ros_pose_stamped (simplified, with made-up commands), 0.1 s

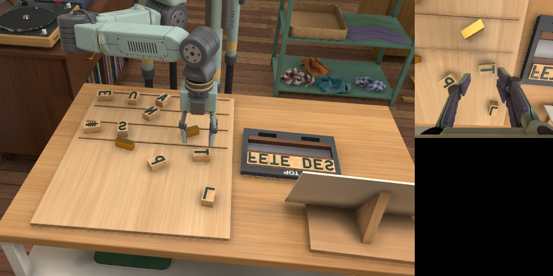R 636 265 88, -1 0 -100, -31 95 0, 54. Base. Camera 1369 521 728, -73 -23 -64, -33 94 3
pose: {position: {x: 0.6361, y: 0.2655, z: 0.0881}, orientation: {x: 0.155, y: -0.988, z: -0.002, w: 0.003}}
gripper: {position: 0.0543}
base: {forward: 0.0000, left: 0.0000, turn_left: 0.000}

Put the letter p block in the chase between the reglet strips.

pose: {position: {x: 0.6667, y: 0.2155, z: 0.0881}, orientation: {x: 0.307, y: -0.952, z: -0.002, w: 0.003}}
base: {forward: -0.0002, left: 0.0000, turn_left: 0.000}
